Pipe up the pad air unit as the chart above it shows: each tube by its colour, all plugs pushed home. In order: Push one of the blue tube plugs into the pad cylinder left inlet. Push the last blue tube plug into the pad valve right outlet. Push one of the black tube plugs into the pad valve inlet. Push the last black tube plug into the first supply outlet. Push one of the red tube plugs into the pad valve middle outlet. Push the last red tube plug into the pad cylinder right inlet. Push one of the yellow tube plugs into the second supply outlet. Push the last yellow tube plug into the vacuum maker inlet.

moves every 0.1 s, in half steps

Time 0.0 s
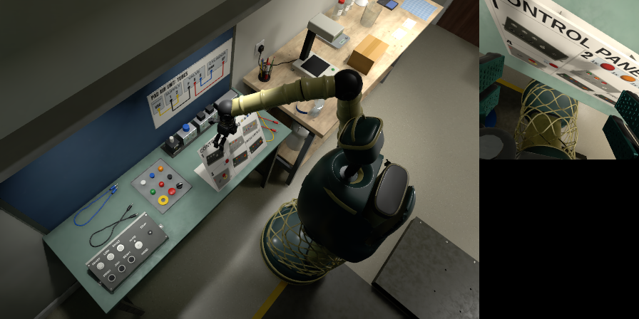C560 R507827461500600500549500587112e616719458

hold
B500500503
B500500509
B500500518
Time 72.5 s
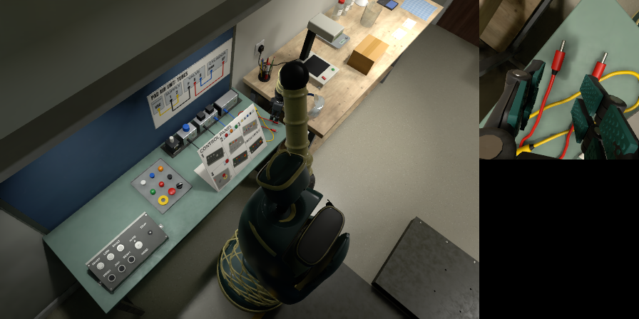C560 R582881542500600500471500404043e569726472

hold
R499512502499500502488
R500526504500500504500
R502546505502500505500
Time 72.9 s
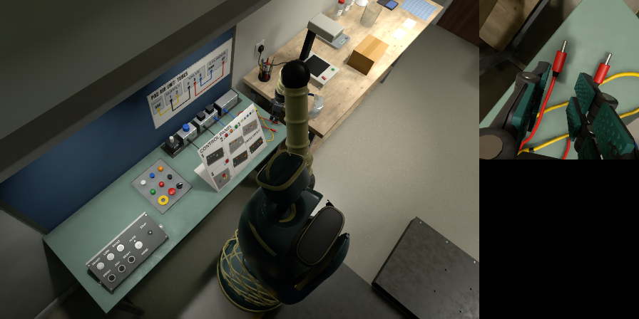C560 R582885543498600500471500404031e571727475

R502558505502502507500
R501554503502502507500
R501542503
R501526498
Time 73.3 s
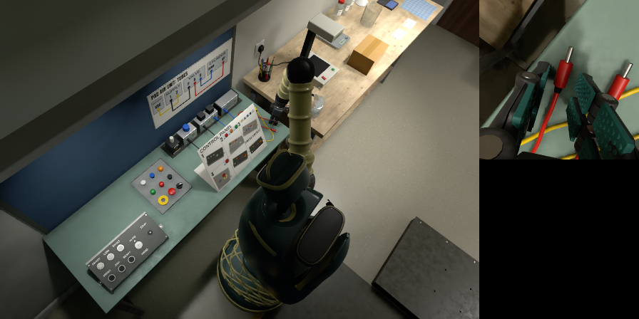C560 R583896544495600501471499404031e578732485

R499512497
hold
R500500500
hold
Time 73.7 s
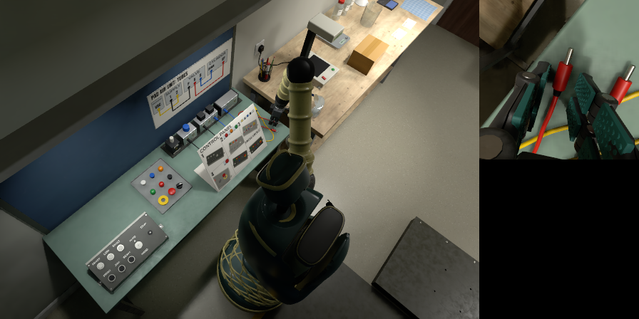C560 R583897544495600501471500404031e579733486

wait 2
R498500499
R498502499
R500504500
R501504498
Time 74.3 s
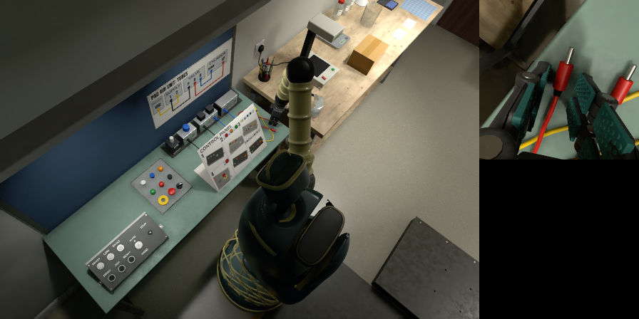C560 R583897544495600501471500404031e579733486

R501500498
hold
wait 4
R500500500500500500490
R500500500502500501490
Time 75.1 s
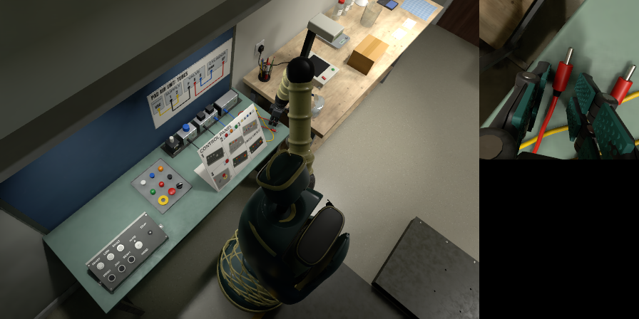C560 R583897544495600501471500404031e579733486

R500500500502500501490
R500500500500500500479
hold
hold
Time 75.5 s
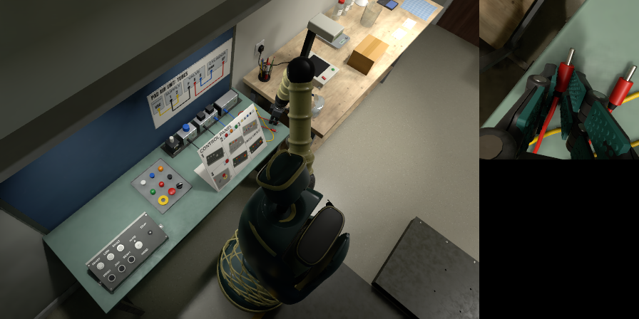C560 R583897544495600501471500404013e579733486

hold
hold
R498496499
R496488500
